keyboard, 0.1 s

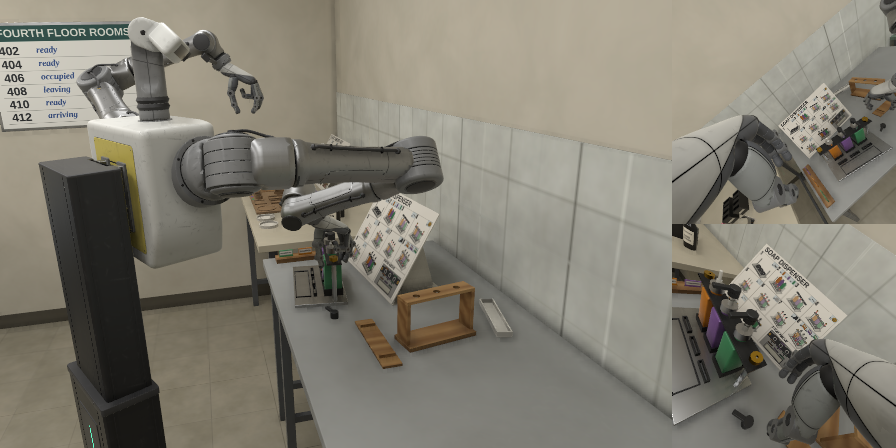R -25 527 1373, -1 100 0, 81 1 58, 60, tips 12 13 134, 25 88 135, 7 89 135, -11 43 71. L -296 145 1749, 0 100 -1, -99 0 -11, 33, tips 14 -26 134, 25 -75 136, 7 -75 135, -11 -44 71. Base. Camera 1550, -1 30 96, 100 3 0

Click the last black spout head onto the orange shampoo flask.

R> d1 f25 s2
